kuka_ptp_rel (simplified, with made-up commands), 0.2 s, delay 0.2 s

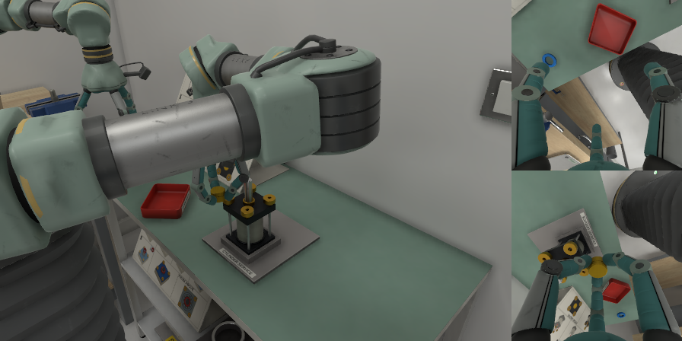R joints 96 29 -97 113 -118 102 106, 436 -98 177, -1 0 -100, -58 81 0, 22, tips 0 -17 145, 17 9 146, -17 11 146. L joints 105 54 -99 122 -115 106 -57, 411 254 223, 0 0 -100, 0 -100 0, 142, tips 0 82 147, 71 -41 147, -71 -41 147. Torso joints 386. Base. Camera 81 -571 566, 60 63 -50, 71 -70 -3

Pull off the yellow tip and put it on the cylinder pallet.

R: PTP_REL {A1 -3.51, A2 -0.01, A3 -1.07, A4 0.47, A5 -3.46, A6 -1.71, A7 4.01}
R: GRIP(6.2)
